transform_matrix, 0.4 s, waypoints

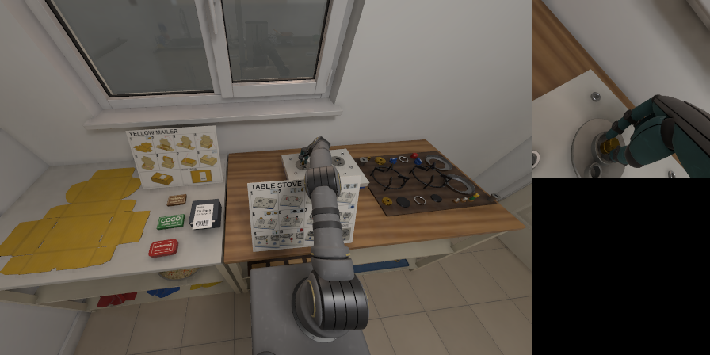R 694 -120 90, 0 0 -100, 100 5 0, 0, tips 5 30 104, 21 45 105, 5 38 58. Base. Head -6 49. Camera 18 151 753, 66 -7 -75, -10 -100 0
matrix: -0.046 0.999 0.004 0.694 0.999 0.046 0.001 -0.120 0.001 0.004 -1.000 0.090; gripper: 0.000; thumb: 0.005 0.030 0.104; index: 0.021 0.045 0.105; middle: 0.005 0.038 0.058
base: 0.000 0.000 0.000
head: -0.099 0.851

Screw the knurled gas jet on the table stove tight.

matrix: -0.046 0.999 0.003 0.694 0.999 0.046 0.002 -0.119 0.001 0.003 -1.000 0.089; thumb: 0.016 0.039 0.101; index: 0.017 0.037 0.102; middle: 0.005 0.038 0.057
